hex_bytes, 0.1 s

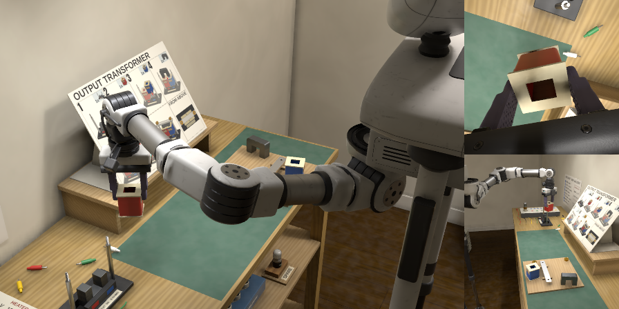R -238 799 1127, 0 100 0, -100 0 -4, 56. Base. Camera 1016, 0 52 85, 100 0 0

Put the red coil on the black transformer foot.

9298B380E8047EA8D599B800800800
